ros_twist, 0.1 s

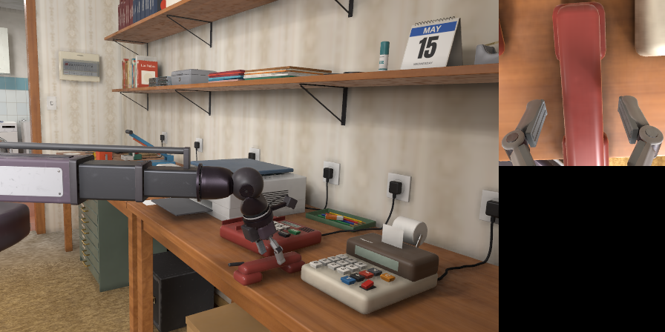R 779 185 47, 28 28 -92, 70 -71 -1, 60. Camera 886 -698 392, -18 97 -15, 98 19 3

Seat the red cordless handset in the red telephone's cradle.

twist: {linear: {x: 0.000, y: 0.001, z: -0.014}, angular: {x: 0.03, y: -0.03, z: 0.00}}
gripper: {position: 0.060}
